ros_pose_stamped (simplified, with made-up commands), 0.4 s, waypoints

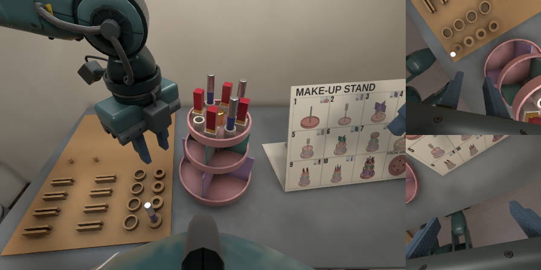R 302 -351 319, -1 -1 -100, -16 -99 1, 110. L 330 90 243, 1 1 -100, 78 -63 0, 32. Base. Camera 111 0 498, 71 0 -70, 0 -100 0
right_pose: {position: {x: 0.3018, y: -0.3506, z: 0.3195}, orientation: {x: 0.997, y: -0.078, z: -0.004, w: 0.004}}
right_gripper: {position: 0.1100}
left_pose: {position: {x: 0.3298, y: 0.0898, z: 0.2434}, orientation: {x: -0.903, y: -0.430, z: -0.004, w: 0.001}}
left_gripper: {position: 0.0320}
base: {forward: 0.0000, left: 0.0000, turn_left: 0.000}

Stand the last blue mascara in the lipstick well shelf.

right_pose: {position: {x: 0.3019, y: -0.3509, z: 0.3193}, orientation: {x: 0.997, y: -0.078, z: -0.004, w: 0.005}}
left_pose: {position: {x: 0.2842, y: 0.1221, z: 0.1499}, orientation: {x: -0.906, y: -0.424, z: -0.003, w: 0.000}}
base: {forward: 0.0001, left: 0.0000, turn_left: 0.000}
